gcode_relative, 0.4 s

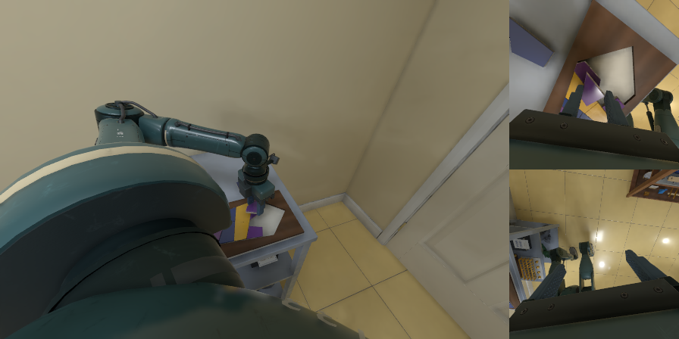R 320 -266 296, 0 0 -100, 0 -100 0, 110. L 304 343 56, 0 1 -100, -4 -100 -1, 39. Base. Head 52 40. Camera 82 66 502, 48 60 -64, 78 -62 0

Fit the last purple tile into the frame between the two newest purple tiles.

T2 G91 G1 X-10.5 Y-28.0 Z-7.4 A-0.1 B-0.2 C3.3 S28.4
